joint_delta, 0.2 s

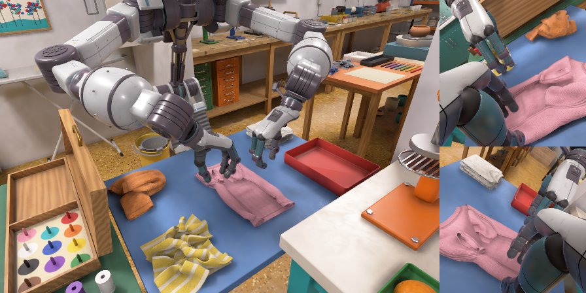R joints 93 52 -78 78 115 -69 -71, 756 -297 115, -1 1 -100, 4 100 1, 34, tips 21 31 153, 30 85 154, 6 85 154. L joints 99 19 -88 74 100 -53 -38, 776 -120 109, -1 0 -100, -9 100 0, 34, tips 22 -31 153, 30 -85 155, 6 -85 155. Torso joints 484. Base. Camera 1302 -621 585, -73 46 -51, 55 83 -5

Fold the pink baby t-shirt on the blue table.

R503486504471498490489501t500500500i500500500m500499500 L500521496540485508527501t500500500i500500500m500500500
